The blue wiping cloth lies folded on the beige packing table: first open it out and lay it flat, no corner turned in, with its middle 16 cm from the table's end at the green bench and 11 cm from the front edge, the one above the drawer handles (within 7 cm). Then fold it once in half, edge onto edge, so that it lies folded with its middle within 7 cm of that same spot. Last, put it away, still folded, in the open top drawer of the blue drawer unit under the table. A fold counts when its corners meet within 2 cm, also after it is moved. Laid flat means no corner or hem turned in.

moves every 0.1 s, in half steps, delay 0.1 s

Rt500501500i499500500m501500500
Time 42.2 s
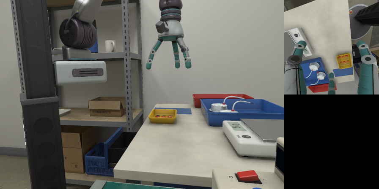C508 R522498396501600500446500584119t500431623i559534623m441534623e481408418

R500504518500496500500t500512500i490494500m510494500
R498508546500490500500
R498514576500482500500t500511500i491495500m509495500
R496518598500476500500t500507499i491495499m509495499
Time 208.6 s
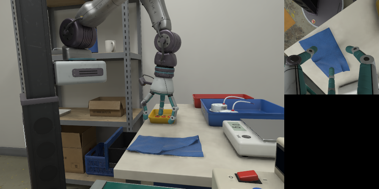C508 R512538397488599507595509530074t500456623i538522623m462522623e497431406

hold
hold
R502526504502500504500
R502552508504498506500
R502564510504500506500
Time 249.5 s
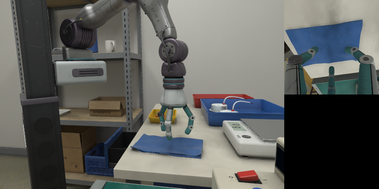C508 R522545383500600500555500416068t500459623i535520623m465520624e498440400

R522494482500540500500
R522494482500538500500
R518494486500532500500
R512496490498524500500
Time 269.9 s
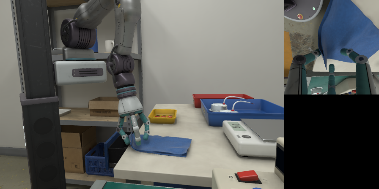C508 R495551384519596481591476467048t500469623i527515623m473515623e489440390

hold
hold
hold
R498500502500498502500t500505500i495497500m504497500
R496502502502496504500
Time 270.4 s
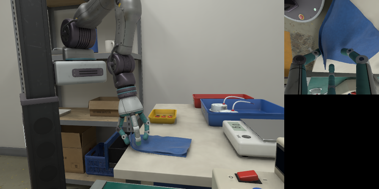C508 R495552384518597482592477468049t500469623i527516623m473515623e489440390

R496502502502496504500t500505500
R496502504502498504500t500505500i495497500m504497500
R496502504502498504500t500505500i495497500m504497500
R496502504504496504500t500505500i495497500m504498500
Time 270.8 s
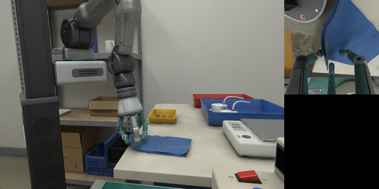C508 R494552385516597484593479469038t500475623i522513623m478513623e489440390

R496500502502496504500t500505500i495497500m504497500
R496500502502496504500t500505500i495497500m504497500
R494500502504496504500t500505500i495497500m504497500
R496502502504496504500t500505500i495497500m504497500
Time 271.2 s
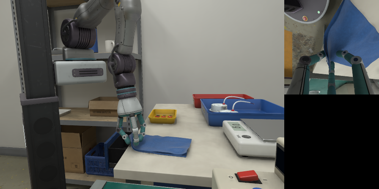C508 R493552385514598486594483471026t500481623i516509623m482510623e489440390

R496502502504496504500t500505500i495497500m505497500
R496502504502496504500t500505500i495497500
R494500504502496504500t500505500i495497500m505497500
R494500502504496504500t500505500i495497500m505497500
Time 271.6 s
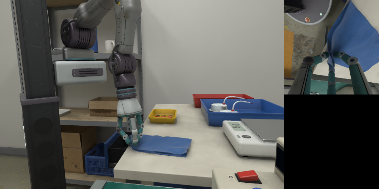C508 R492553386511599489595486474014t500487623i511506624m487507623e488440390

R496500502504496504500t500505500i495497500m505497500
R496500502504496504500t500505500i494497500m505497500
R496500502502496504500t500506500i494496499m505497500
R496500502502496504500t500507499i492495501m506497499
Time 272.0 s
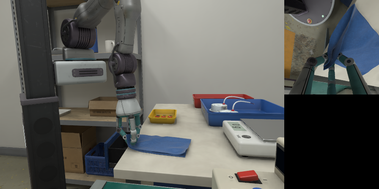C508 R491553386508599491597490476005t500491624i507504625m491505624e488439389

R498500502502498502500t500503499i491495501m507496499
Rt500503498m509495500
Rt500506497i493496496
Rt500519490i476486484m519489485
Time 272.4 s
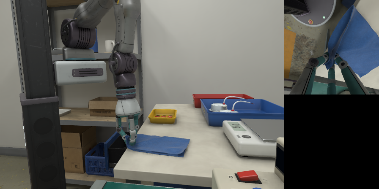C508 R490553386507599493597491478002t500490626i505503629m493504627e488439389

Rt500530480i463479466m531482467
Rt500537471i457475450m536479452
Ri458476451m535480455
hold
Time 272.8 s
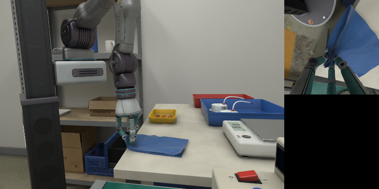C508 R490553386507599493597491478000t500491625i503502627m495503625e488439389

R500498500m535480456
R506478500502500502500
R514454498504500504500
R520434498504500504500m534480458
R524428498504500504500
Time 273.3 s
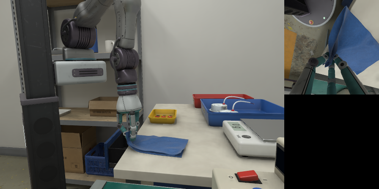C508 R492547386505600494597493478000t500491625i503502627m496502624e486431393

R528422500504502504500
R534418500504502504500
R538416500504504504500
R540416502504504504500
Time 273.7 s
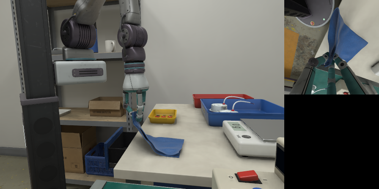C508 R497532386503600497597496477000t500491625i503502627m496502625e483421399

R542414506504504504500
R542414512502506504500
R540418522502512502500
R540420532502516502500
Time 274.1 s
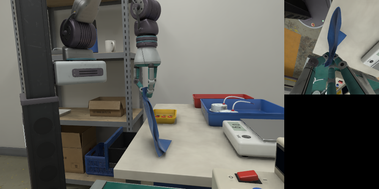C508 R506513387501600500596499472000t500491625i503502627m496502625e478410410

R538424542500520502500
R536428548500520502500
R530438544500520500500
R524450534500516500500
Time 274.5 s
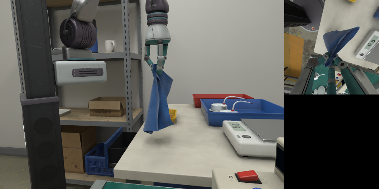C508 R513499395500600500592500461000t500491625i503502627m496502625e476405417

R514472520t500535472
hold
hold
hold
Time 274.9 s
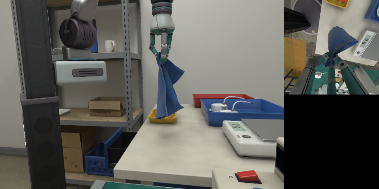C508 R516492399500600500589500455000t500491625i503502627m496502624e475403421

R500500500500502500500
R500500500
hold
hold
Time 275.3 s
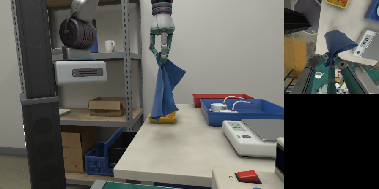C508 R516492399500600500589500454000t500491625i503502627m496502624e475403421

hold
hold
hold
hold
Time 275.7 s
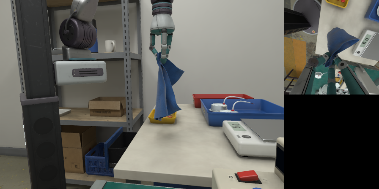C508 R516492399500600500589500454000t500491625i503502627m496502624e475403421

R506500524500488500500
R510498548500476500500
R514496570500466500500
R516496580500462500500
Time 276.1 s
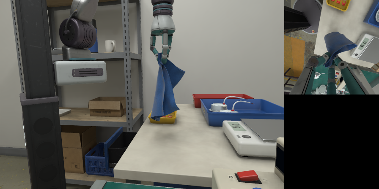C508 R518492405500600500593500464000t500491625i503502627m496502624e475402425

R516498586500460500500
R516498586500458500500
R514498586500458500500
R510498588500458500500
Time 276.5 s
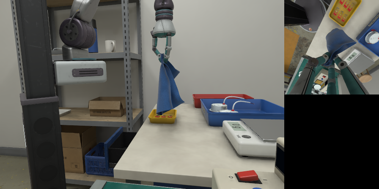C508 R521492423500600500600500492000t500491625i503502627m496502624e476402433

R504498590500458500500
R500498592500460500500
R494500596500460500500
R488500600500458500500
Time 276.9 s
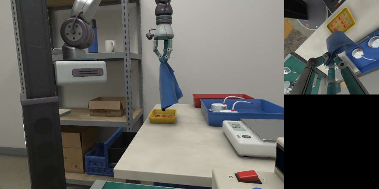C508 R522491439500600500598500517000t500491625i503502627m497502624e476401439

R481500604500458500500
R475502604500460500500
R473502606500460500500
R473502606500460500500
